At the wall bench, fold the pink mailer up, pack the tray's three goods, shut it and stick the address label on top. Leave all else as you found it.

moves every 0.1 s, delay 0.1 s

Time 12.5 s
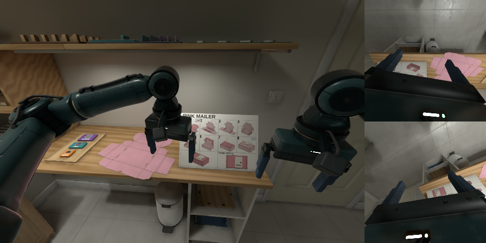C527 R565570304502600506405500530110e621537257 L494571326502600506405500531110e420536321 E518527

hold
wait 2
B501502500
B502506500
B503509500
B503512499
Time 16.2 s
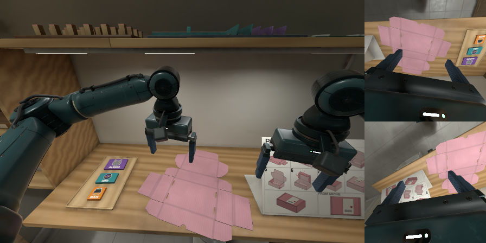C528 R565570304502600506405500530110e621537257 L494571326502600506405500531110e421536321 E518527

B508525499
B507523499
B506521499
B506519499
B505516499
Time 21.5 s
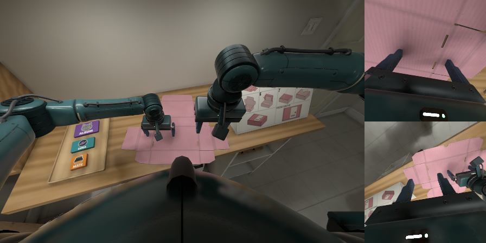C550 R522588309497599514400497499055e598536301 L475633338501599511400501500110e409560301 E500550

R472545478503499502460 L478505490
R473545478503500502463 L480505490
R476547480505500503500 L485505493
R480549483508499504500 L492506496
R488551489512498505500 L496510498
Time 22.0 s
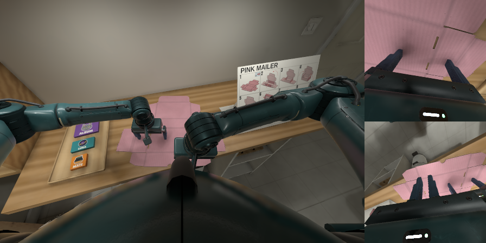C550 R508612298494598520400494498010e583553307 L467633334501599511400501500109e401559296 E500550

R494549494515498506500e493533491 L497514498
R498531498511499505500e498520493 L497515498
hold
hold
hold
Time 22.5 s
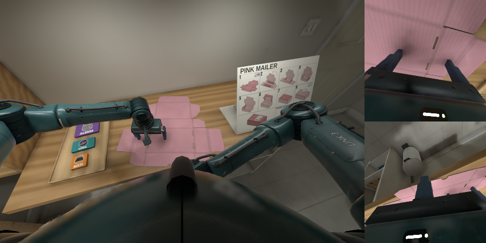C550 R504631294486592537401487494000e579566304 L467634334501599511400501500110e401560297 E500550

hold
hold
hold
R500500503
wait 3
L509504502
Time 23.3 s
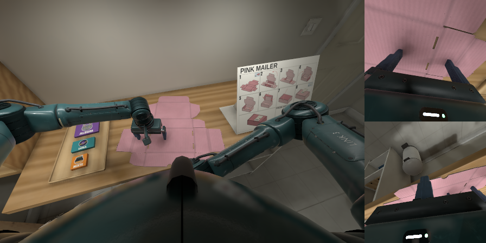C550 R505631295486592537401487494000e580566304 L467634334501599511400501500110e401560297 E500550

L521496506499501501500
L528501508
L522506507
L511508503
R499501501 L502508501
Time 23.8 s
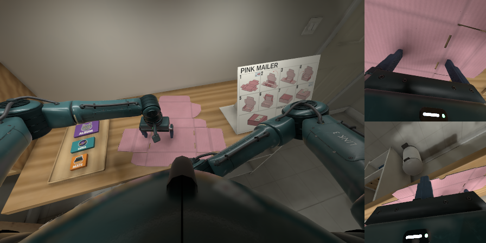C550 R505630295486592537401487494000e580566304 L476633336500599510400500501109e409561301 E500550

L492507498e495498498
L483507496
L475507493
L473507492
L480507494
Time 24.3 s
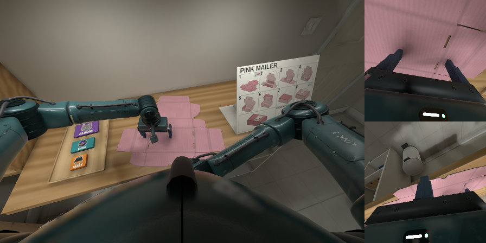C550 R504631295486592537401487494000e579566304 L472633335501599511400501501110e406560299 E500550

L489508497
L494511498
L495515498
hold
L494516498
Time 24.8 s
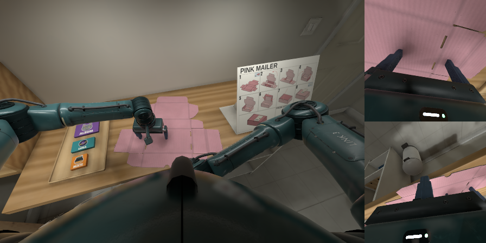C550 R504631295486592537401487494000e579566304 L468634335501599511400501501110e403560298 E500550

hold
hold
R502514504
R504525508501501500500
R504518512501501501500
R502502515501499502500
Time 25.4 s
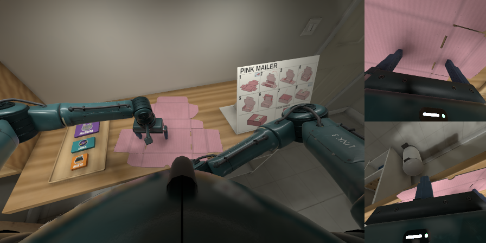C550 R505636296486591538401487495000e580568303 L468634335501599511400501501110e403560298 E500550

R500485515500498504500e513484502
R500475516500498505500e516478503
R499472526500498507500e521475501 L495516498
R499475536499497508500e524473498
R499484546496497508500
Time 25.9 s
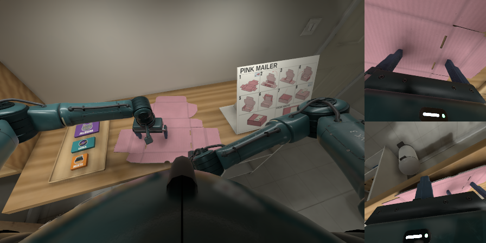C550 R506629303478590537402480492000e588561303 L468633336501599512400501499110e403560298 E500550

R499494552493498507500 L496516496
R499508549489499505500
R499519544488499504500
R500516529492500502500
R500507515
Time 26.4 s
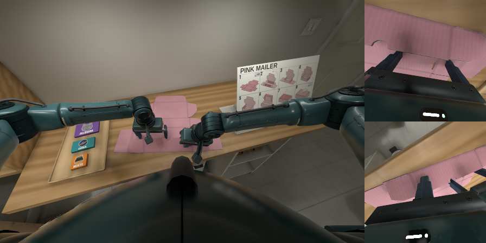C550 R506628323467592521406467492000e594553302 L468633336500599512400501498110e403560298 E500550

R501497498503502497500
R503486482505502495500e499491502
R507484468506502494500
R512490463505502494500
R522501468504502494500
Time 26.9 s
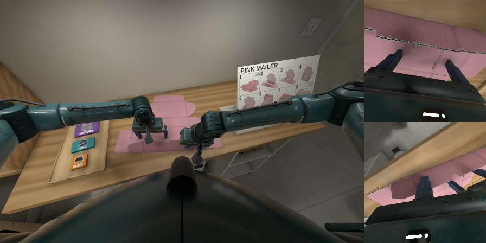C550 R508624318471593525404472493000e595551302 L468633335500599512400501498110e403560298 E500550

R531510478504502493500
R537517491504502494500e520504486
R536519502504501495500e522501485
R524513505
R509505502
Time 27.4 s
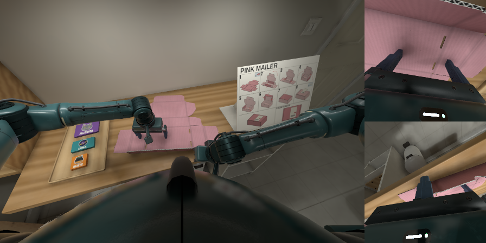C550 R523628308482593533402483494000e603553297 L468633336500599512400501498110e403560298 E500550

hold
hold
R499501502
hold
R499501513500499500500
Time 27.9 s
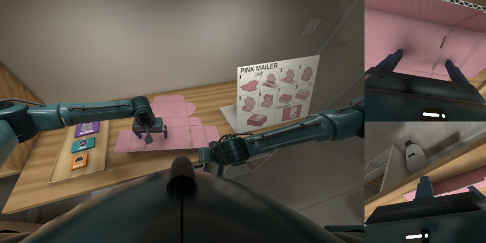C550 R526630308483593534402484494000e605553295 L468633336500599512400501498110e403560298 E500550

R500502532500495500500
R495498545498494502500
R487490544495495506500e493481508
R478486534491496508500
R473488523487497508500
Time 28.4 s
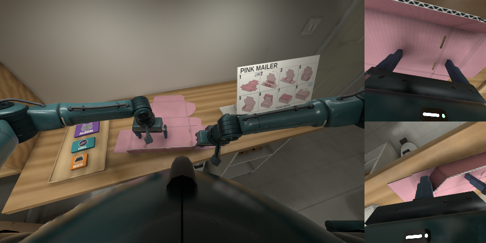C550 R522627325475593528403478488000e604548297 L468633336500599512400501498110e402560297 E500550

R471494511484498507500
R471499503483499506500
R471504492485500505500
R470508479489500504500
R476509477493500503500
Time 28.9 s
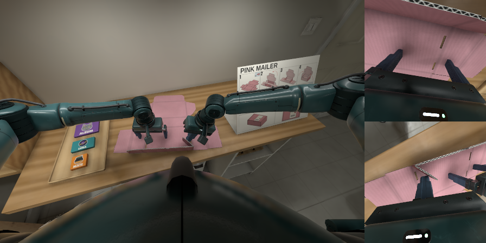C550 R508626326464593502407464493000e594547303 L468633335500599512400501498110e403560297 E500550

R487506488
R501499511500500498500
R512491538504500493500e493486505
R519487553507493489500e489481507
R525492550508480486500e484485508
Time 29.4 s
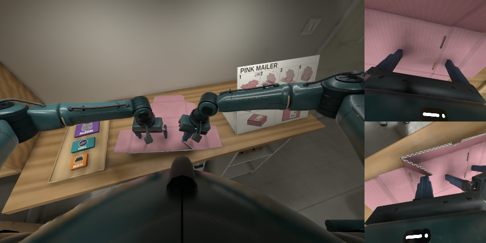C550 R506625331468595502405468492000e590547306 L468633336500599512400501498110e402560298 E500550

R528497540507468485500
R527500529506460485500
R524502522506456486500
R523503521505454487500e490495503
R523504521504454487500e488495504
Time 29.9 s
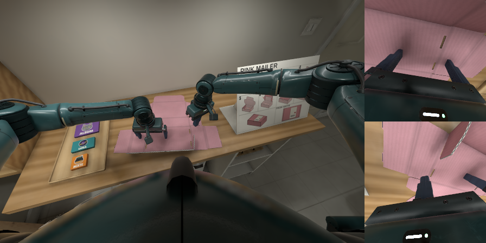C550 R520624348492600501426495433000e583543309 L468634336500599512400501498110e403560297 E500550

R522506522501454486500e483499505
R521510522498454485500e479503505
R520514521495456484500e474506505
R515512517495465487500
R506506509497482493500
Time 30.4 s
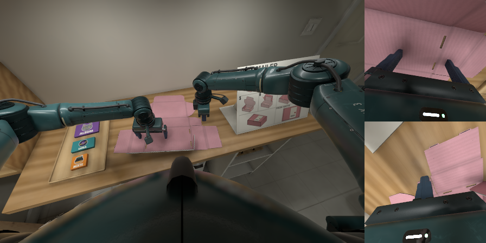C550 R531628358517598501497501400000e573543311 L468634336500599512400501498110e403560297 E500550

R501502503
hold
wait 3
R500502501
hold
R499502501
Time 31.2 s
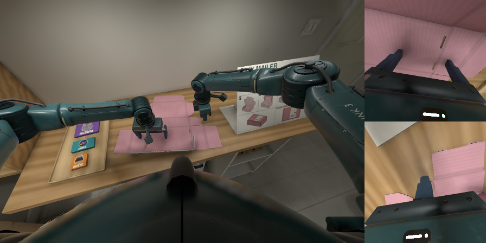C550 R532628359521598501506500400000e570544311 L468634336500599512400501498110e403560297 E500550

R499502501
hold
R500503501
R500513502
R498522502
R492519501
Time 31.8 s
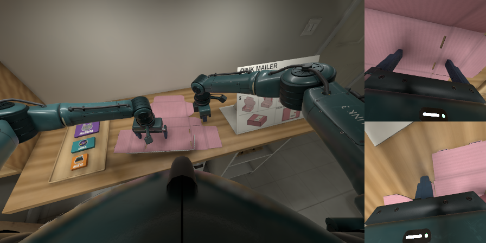C550 R532632359521598501506500400000e570546311 L468634336500599512400501498110e403560298 E500550

R486508501
R487505500
R491504500
R492500500
R492494500
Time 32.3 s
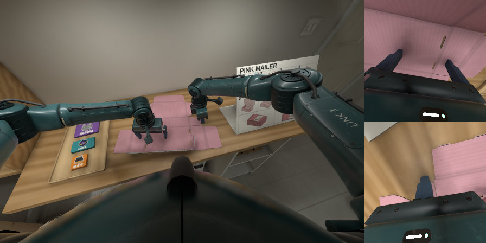C550 R530634360522597501505500400000e566549312 L467634336500599512400501498110e402560298 E500550

R491488500500499505500
R489485500500499508500
R486484500499500510500
R485486500499500511500
R499493502502500511500e524494496
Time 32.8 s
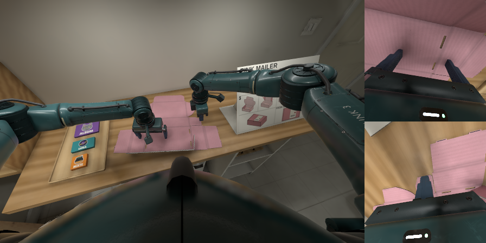C550 R527627359513599501506500400000e570546311 L468634336500599512400501498110e402560297 E500550

R510501502505499513500e536496492
R513508502507499513500
R510511502507499513500
R505517501507499512500
R500520501506499512500
